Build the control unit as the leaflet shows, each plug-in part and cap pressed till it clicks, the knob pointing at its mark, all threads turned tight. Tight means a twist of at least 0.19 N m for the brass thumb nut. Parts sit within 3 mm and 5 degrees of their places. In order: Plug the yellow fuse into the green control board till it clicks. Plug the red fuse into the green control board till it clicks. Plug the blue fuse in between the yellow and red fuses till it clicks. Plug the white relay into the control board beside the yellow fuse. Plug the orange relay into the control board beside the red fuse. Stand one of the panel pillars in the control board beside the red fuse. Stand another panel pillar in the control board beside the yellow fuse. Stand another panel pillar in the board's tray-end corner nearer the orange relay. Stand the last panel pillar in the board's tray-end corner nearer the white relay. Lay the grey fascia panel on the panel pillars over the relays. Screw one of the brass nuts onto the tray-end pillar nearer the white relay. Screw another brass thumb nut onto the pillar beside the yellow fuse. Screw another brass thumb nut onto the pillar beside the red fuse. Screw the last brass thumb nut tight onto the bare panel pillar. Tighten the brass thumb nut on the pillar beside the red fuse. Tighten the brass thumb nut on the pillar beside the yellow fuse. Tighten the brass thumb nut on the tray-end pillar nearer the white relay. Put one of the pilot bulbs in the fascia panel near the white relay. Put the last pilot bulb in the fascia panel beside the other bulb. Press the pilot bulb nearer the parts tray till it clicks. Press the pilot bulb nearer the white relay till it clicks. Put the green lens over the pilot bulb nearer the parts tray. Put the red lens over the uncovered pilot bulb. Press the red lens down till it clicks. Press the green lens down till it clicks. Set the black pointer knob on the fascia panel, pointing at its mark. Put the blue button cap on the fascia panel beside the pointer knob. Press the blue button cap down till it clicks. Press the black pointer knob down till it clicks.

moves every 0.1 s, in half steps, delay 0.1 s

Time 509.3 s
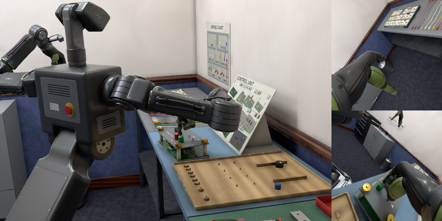C514 R511611617469594516431466564000t521544580i517551626m506544574r490540566l478539560e541573522 L367562712500600500469500405096t515512623i521394624m504394625r487393622l472396602e311561654

Ri501497499
hold
hold
hold
hold
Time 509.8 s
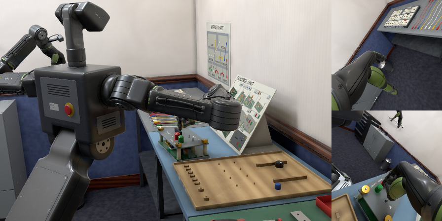C514 R511609617470594516431466564000t521544580i518547624m506544574r490540566l478539560e541572522 L367562712500600500469500405096t515512623i521394624m504394625r487393622l472396602e311561654

R502500500
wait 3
Rt500500502i499503501m500500501
Rt499499516i499518504m499501511
Rt496482538i501534505m499510532
Rt494454541i502548500m499539547
Rt495448527i505540497m501559538l501500500
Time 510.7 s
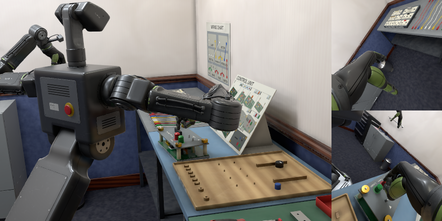C514 R511609617470594516431466564000t520543597i517564628m505544587r490540566l478539560e541572522 L367562712500600500469500405096t515512623i521394624m504394625r487393622l472396602e311561654

Ri504521496m501552518
Rt499482498i505513497m501525504
Rt500493498i503507498m501510499
hold
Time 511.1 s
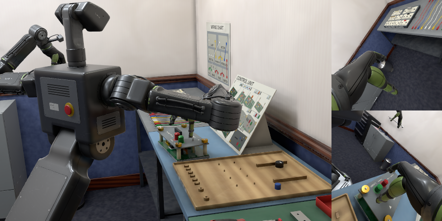C514 R511609617470594516431466564094t515492624i522599626m506602626r490540566l479539560e541572522 L367562712500600500469500405096t515512623i521394624m504394625r487393622l472396602e311561654

hold
hold
R500486500t500504501i500499500m500499500
R504474501500502500500t500510501i500494501m500493500
